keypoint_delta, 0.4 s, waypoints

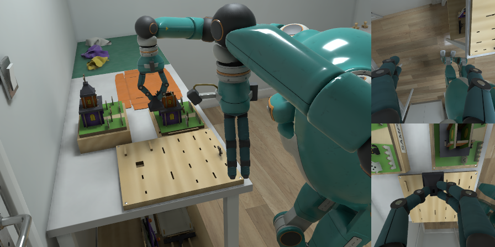R -144 462 1070, -1 100 -1, 97 1 23, 12, tips 0 -14 146, 12 15 146, -12 15 147. L 68 359 548, 0 100 0, 1 0 100, 126, tips 0 75 145, 12 -74 147, -12 -74 147. Base. Camera 631, -4 48 88, 100 7 0

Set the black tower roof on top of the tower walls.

R526478582513501504490501499t500508497i500493498m500494498 L500500500500500500500500500 B500500500
